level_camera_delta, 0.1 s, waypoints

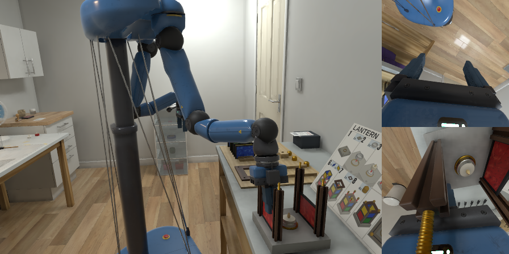R 210 412 655, 4 97 -26, 100 -1 9, 5. L -73 402 1611, 0 100 0, -36 0 93, 94. Base. Camera 512, -1 24 97, 100 5 0

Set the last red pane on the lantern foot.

R500503500499500499495 L500499500 B500500500
